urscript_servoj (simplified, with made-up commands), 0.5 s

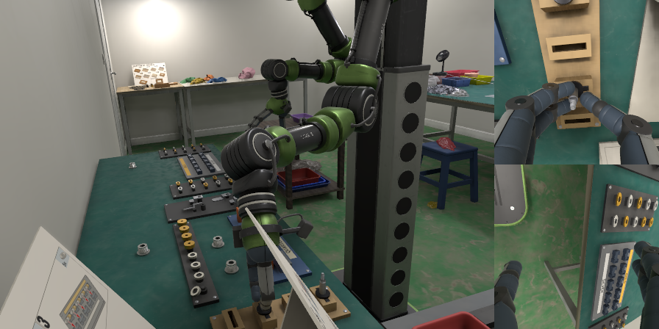R joints -8 -46 143 0 -109 0, 225 -200 122, 47 6 -88, 87 12 47, 126, tips 0 -75 146, 12 74 147, -12 74 147. L joints 28 18 75 -32 -68 -126, 532 527 49, -1 0 -100, 22 98 0, 6, tips 0 13 145, 12 -11 147, -12 -11 147. Torso joints 702. Base. Camera 706 1006 450, -30 -90 -31, -94 33 -6
right: servoj([-0.1410, -0.7965, 2.4933, 0.0003, -1.9035, 0.0047])
right: rq_move(0)
right: set_thumb([0.000, -0.075, 0.146])
right: set_index([0.012, 0.074, 0.147])
right: set_middle([-0.012, 0.074, 0.147])
left: servoj([0.4969, 0.3200, 1.3054, -0.5506, -1.1872, -2.1954])
left: rq_move(242)
left: set_thumb([0.000, 0.013, 0.145])
left: set_index([0.012, -0.011, 0.147])
left: set_middle([-0.012, -0.011, 0.147])
set_torso([0.702])
set_base([0.000, 0.000, 0.0000])

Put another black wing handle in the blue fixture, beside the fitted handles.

left: rq_move(254)
left: set_thumb([0.000, 0.008, 0.144])
left: set_index([0.012, -0.006, 0.146])
left: set_middle([-0.012, -0.006, 0.146])
set_base([0.000, 0.000, -0.0001])
